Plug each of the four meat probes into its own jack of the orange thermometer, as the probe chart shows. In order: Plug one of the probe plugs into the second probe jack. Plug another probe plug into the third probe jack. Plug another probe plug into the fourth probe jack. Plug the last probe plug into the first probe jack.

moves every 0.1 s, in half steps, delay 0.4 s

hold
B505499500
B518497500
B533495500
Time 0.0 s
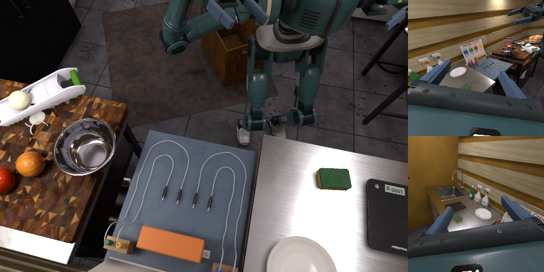C565 R521605372559506419428460444110e469674427 L627627384423507436444539573110e727665442

B543494500
B542495501
B530496501
hold
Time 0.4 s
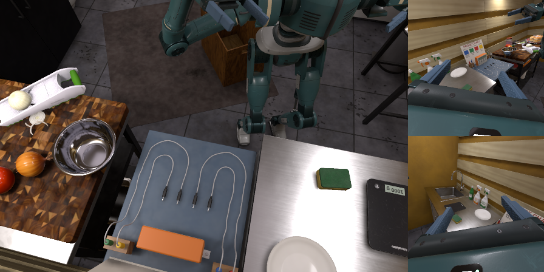C565 R521604368559506419427460444110e469674424 L627626380423507436444540572110e726665439

hold
hold
hold
hold
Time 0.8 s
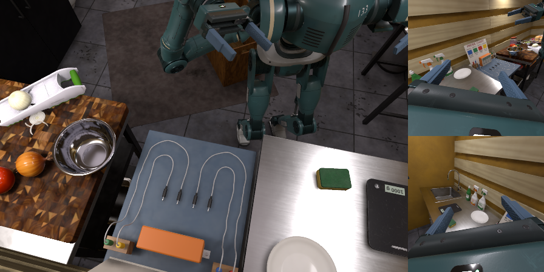C565 R521605350559507420428460444110e469674407 L627627363423508436444539573110e726665423

hold
hold
hold
R498508497502502499460
